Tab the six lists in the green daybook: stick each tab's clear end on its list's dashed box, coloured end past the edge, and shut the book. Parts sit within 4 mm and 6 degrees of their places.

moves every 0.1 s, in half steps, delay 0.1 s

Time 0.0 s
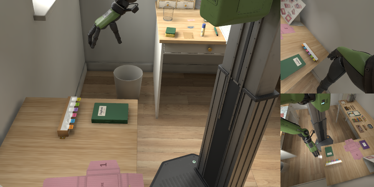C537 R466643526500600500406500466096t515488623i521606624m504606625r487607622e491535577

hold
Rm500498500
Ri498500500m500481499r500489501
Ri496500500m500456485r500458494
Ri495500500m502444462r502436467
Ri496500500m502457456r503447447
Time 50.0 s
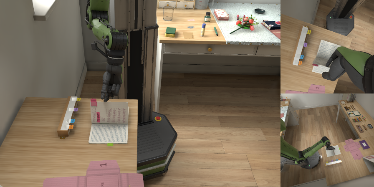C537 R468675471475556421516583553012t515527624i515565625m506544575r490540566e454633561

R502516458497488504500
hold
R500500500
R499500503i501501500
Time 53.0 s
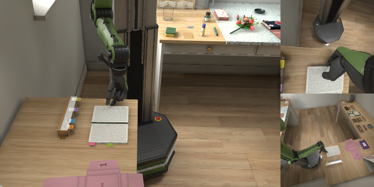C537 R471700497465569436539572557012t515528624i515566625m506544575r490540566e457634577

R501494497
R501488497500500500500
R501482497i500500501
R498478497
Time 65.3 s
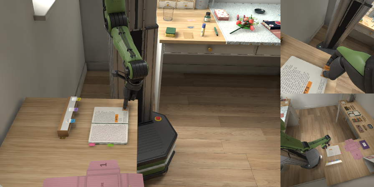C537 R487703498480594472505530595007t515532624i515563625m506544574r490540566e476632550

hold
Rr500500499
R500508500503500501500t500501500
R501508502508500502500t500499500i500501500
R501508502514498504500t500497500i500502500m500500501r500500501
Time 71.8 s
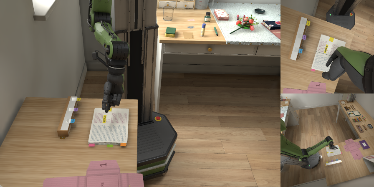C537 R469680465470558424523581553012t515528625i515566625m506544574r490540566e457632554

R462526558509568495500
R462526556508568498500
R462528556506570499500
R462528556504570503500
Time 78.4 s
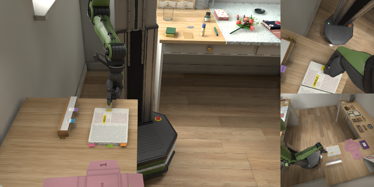C537 R470699496483563424516578561000t515540624i517554625m506545563r490543556e454633582

Rt500494500m500498506r500499505
Rm500499504r500499505
Rm500499507r500499505
Rm500500505r500499505
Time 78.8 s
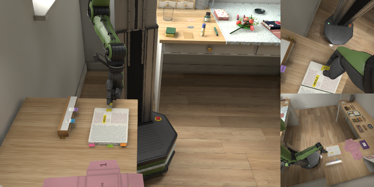C537 R470699496483563424516578561004t515534624i516561625m506544568r490542560e454633582

Rm500500505r500499505
hold
Rm500500502
hold
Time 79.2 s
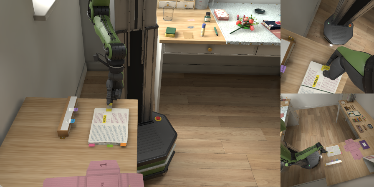C537 R470699496483563424516578561005t515533624i516561625m507544573r490540566e454633582

hold
R502502499515502506500
R501504497528502509500
R502504495535502513500
R502506495536502512500
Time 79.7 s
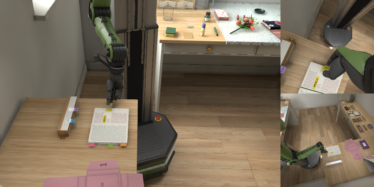C537 R470699496480569430514572568005t515533624i516561625m507544574r490540566e456634577

R502506495536502512500
R502504495536502512500
R500504496536500512500
R501504497533500509500
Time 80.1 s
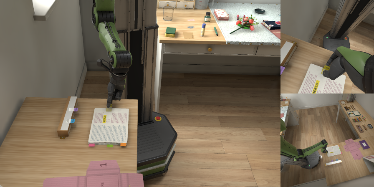C537 R470701496473582450510554584005t515533624i516561625m507544574r490540566e462634564

R501504497522500506500
hold
R501500502503500501500
hold
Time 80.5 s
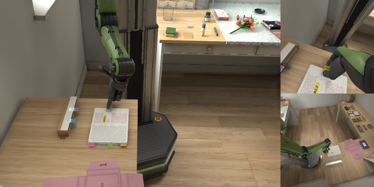C537 R470702496469588464507540591005t515533624i516561625m507544574r490540566e465633555

R500500500
hold
hold
hold
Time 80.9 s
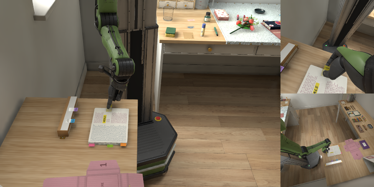C537 R470702496469588464507540591005t515533624i516561625m507544574r490540566e465633555

hold
R500502500505498502500
R500504500510498501500
R500506500510498501500
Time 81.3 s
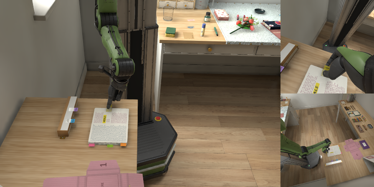C537 R470702496469589465507539592005t515533624i516561625m507544574r490540566e465633554

R500506500510498501500
R501508497515498503500
R501508497518500504500
R502508499513500502500
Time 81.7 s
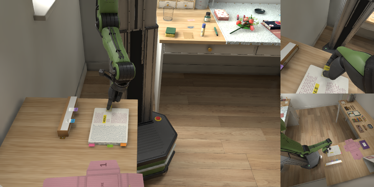C537 R470703496469591472505531595005t515532624i515562625m507544574r490540566e467632550

R500508500507500501500
Rm500500499r500500499
hold
R498508501503500501500
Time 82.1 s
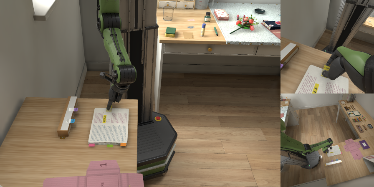C537 R470703496468592477505526596006t516532624i515562625m507544574r490540566e469631546

R499508503507500501500t499500500i500500499
R499508503513500502500t499498500i500502500r500500501
R499508503513498502500t499497500i500504500m500500501
R498508505510498501500t499497500
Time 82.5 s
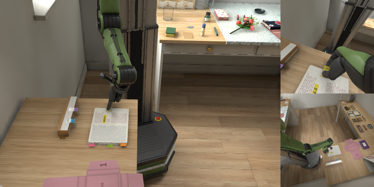C537 R470703496467592480504523597007t516531624i516563625m507544573r490540565e469630545

hold
Rt498498500
hold
hold
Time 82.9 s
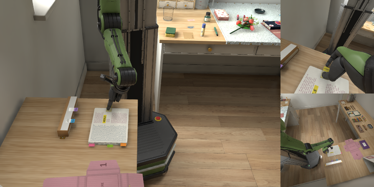C537 R470703497467593483503519598012t516527624i516566625m507544574r490540566e470630544

R499498503t498500501
R500488504500502500500
R505480504487508501500
R511480508469516499500t500501500
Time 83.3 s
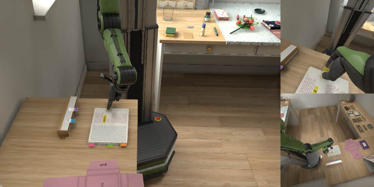C537 R470702497467593483504520598013t514527625i516566625m507544574r490540566e469630545

R517490509456522495500
R517498509449524492500t501501499
R515502506448524488500
R514502504450524484500t501500500
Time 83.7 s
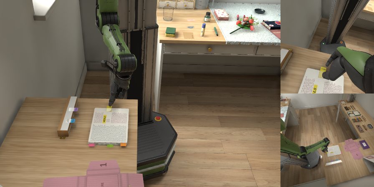C537 R473699498465585460520548585012t514528624i516566625m507544574r490540566e466634558

R515502503454522484500
R514502504462520485500
R510500501473514488500
R505500502484508493500
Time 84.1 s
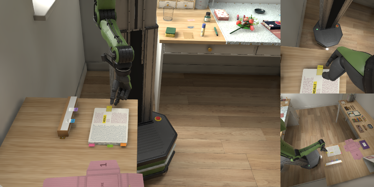C537 R475699498466573441538568563012t515528625i516566625m507544574r490540566e462635573

R503502501494504497500
R502502499496502497500
R502500499
hold
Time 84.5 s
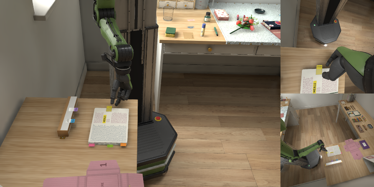C537 R476699498467571438542570558012t515528625i516566625m507544574r490540566e461634577

hold
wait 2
R500508496
R500516488
R500512484
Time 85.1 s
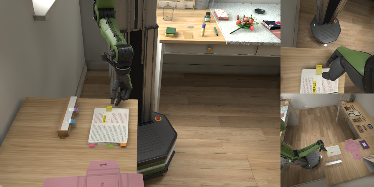C537 R476700498467571438542570558012t515528625i516566625m507544574r490540566e461634577

R500504484500500500500
R500500488
R501498493500500500500
R501492497i499500500
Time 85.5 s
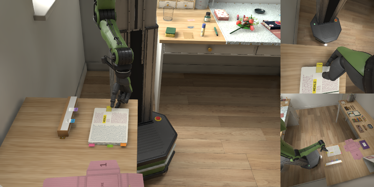C537 R476701495466571438541570558012t515528625i516566625m507544574r490540566e462634574

R499488498
R500484500
R499480498500500500500i500499500
R501474497
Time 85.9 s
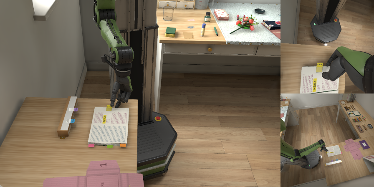C537 R476699494466571438541571558012t515528625i515566625m507544574r490540566e461634574

R499468494
R500462491498500501500
R498456485
R500452479499498503500
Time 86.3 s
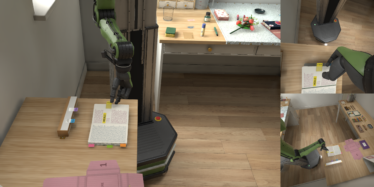C537 R476693493466570438541571557012t515528625i515566625m507544574r490540566e461634573

R500452472497496504500
R500454463495490503500
R500454454491484505500
R498458444490480506500
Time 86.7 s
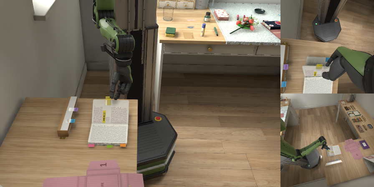C537 R476683488467568435538573557012t515528625i515566625m507544574r490540566e461634569

R499466432488478507500
R499480425489476509500
R501494419491476508500
R499506420491478508500
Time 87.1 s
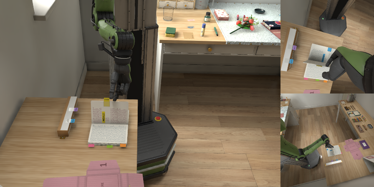C537 R476676474475562425525579556012t515528625i515565625m507544574r490540566e461634561

R499514429493480508500
R500512459
R501506486
hold
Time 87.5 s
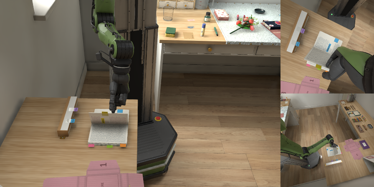C537 R477678460482557420514582556012t515528625i515565625m507544574r490540566e462632551

hold
R501500502500498500500
hold
R500500500500500500500
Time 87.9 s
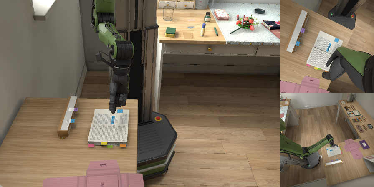C537 R477678460482557420514582556012t515528625i515565625m507544574r490540566e462632551

R489506501503518498500
R472516504509542495500
R459522505511560496500
R456526504512566498500
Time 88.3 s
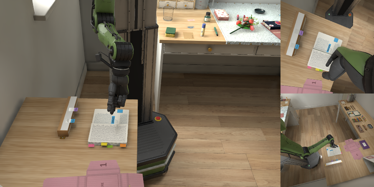C537 R474679461473560424522580555012t515528625i515565625m507544574r490540566e462631549

R455526502512568500500
R456526504512568500500
R456526504508568502500
R455528505505568504500
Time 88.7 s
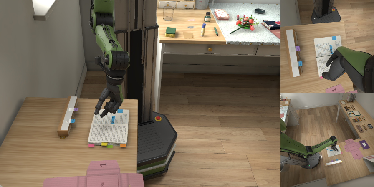C537 R463685463443565450547576545012t515528625i515565625m507544574r490540566e461629541

R454528503503568505500
R451528502501568506500
R451528502498568508500
R451530502493566508500
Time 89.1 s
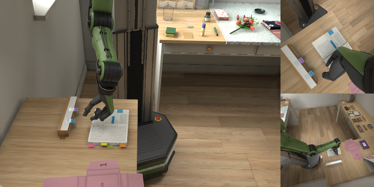C537 R453691465424563484560577520012t515528625i515565625m507544574r490540566e461624531

R453528501491556508500
R455524502492540507500
R464518502494522506500
R470514501
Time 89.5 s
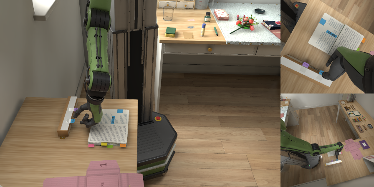C537 R442696466420559513559581493012t515528625i515565625m507544574r490540566e459619524

R481510499
R490504499
R497502499
R498502501500500500500
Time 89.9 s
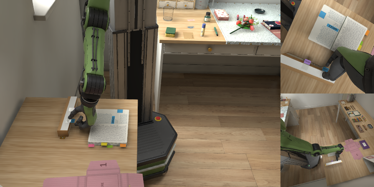C537 R438698466420558515557582489012t515528625i515565625m507544574r490540566e458618522

R498500501
hold
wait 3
Rt500506500i500496500
hold
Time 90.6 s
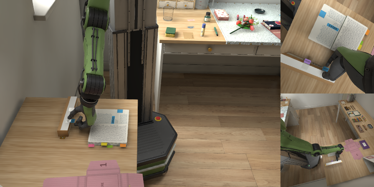C537 R437699466420558515557582489012t515528625i515565625m507544574r490540566e458618522

Ri500495500
Rt500505500i501495500
Rt500505500i501495500
Rt500505500i501495500
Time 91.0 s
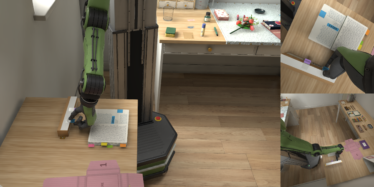C537 R437699466420558515557582489003t515534625i515560625m507544574r490540566e458618522

Rt500505500i500495500
Rt500505500i500495500
R503496501t500505500i501495500
R507484501t500504499i501497499
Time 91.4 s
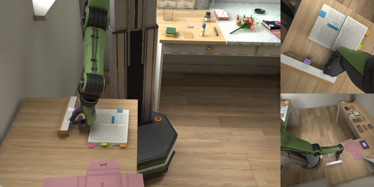C537 R437699466420558515557582489000t515539625i516555626m507544574r490540566e458618522

R514472501501500502500t500508497i501493497m500500498r500500498
R521464504503496501500t501509496i501492496m500500497r500500497
R530464513503486498500t501510497i501492497
R545478527509466495500t501509497m500500497r500500497
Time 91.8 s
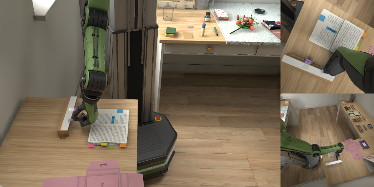C537 R440694467419558514557582491000t515542624i516553625m507544573r490541564e457620525

R557494544511446491500m500500497r500500497
R560502554510436490500t501508497m500500497
R561504555507436487500m500500497r500500497
R557504553502436487500
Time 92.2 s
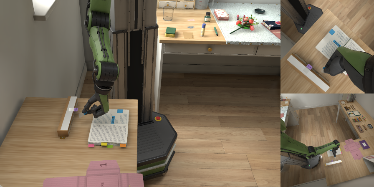C537 R451691473422562491560578515000t515542624i516553625m507544569r490541561e458627538

R556506551498436488500m500500497r500501497
R556506551495436487500
R556506551492436486500m500500497r500501498
R559506552489436488500
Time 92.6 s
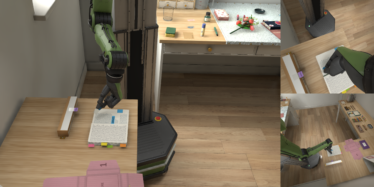C537 R463693483440568459554573541000t515542624i516553625m507544566r490541558e459633556

R559506552487436489500
R558510550488436491500m500501498r500501499
R555516545487442493500
R535522526491464496500
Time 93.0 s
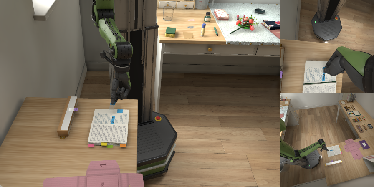C537 R477694492471567432538574556000t515542624i516553625m507544564r490542557e460634575

R517526509
R503522498500496500500
R501514497
R500506500
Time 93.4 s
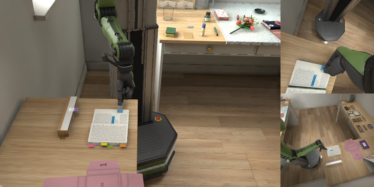C537 R482698495484565426530575559000t515542624i516553625m507545563r490543556e462634581

R501502502
hold
hold
hold
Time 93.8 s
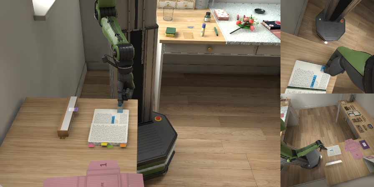C537 R482699495484565426529575559000t515542624i516553625m507545563r490543556e462634581

hold
Rt502508497
hold
hold
R501500497t502506498i501495498
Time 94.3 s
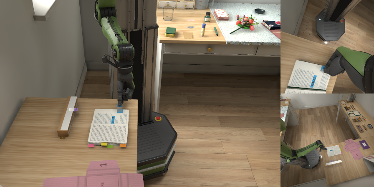C537 R482699495484565426529575559000t515542624i517553625m507545563r490543556e462634581

R500500496t500502500i500499500
Rt500499500i500501500
Rt500498500i500502500
Rt500497500i500503500
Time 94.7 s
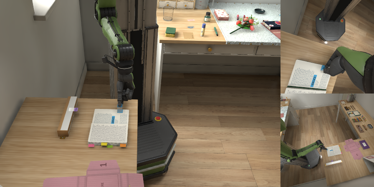C537 R482699495484565426529575559000t515541625i516553626m507545563r490543556e462634580

Rt500495500i499505500m500500501
Rt500493500i499508500m500500502r500498505
Ri499506500m500499507r500497506
Rm500499504r500498508
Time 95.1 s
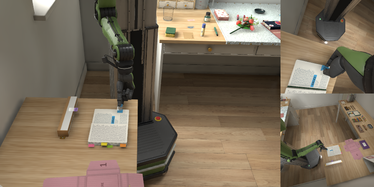C537 R482699495484565426529575559001t515536624i516558625m507545564r490542557e462634580

Rm499499507
Rm499499505r500500504
R500500500503500501500m500500505
R500502500512498505500
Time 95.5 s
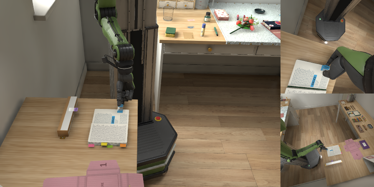C537 R482699495484565426529575559005t515533624i516562625m506543571r490540565e462634580

R501504497524496510500m500500502
R503504496532496512500
R503502494534496511500
R503502496532496512500
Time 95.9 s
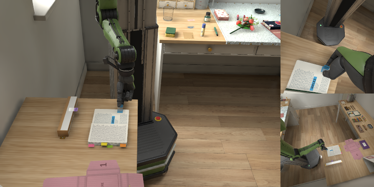C537 R482700495481574435524568570005t515533624i516562625m506543574r490540566e465635573

R501504497532496512500
R501504497534496511500
R502504495534496511500
R503504496533494509500
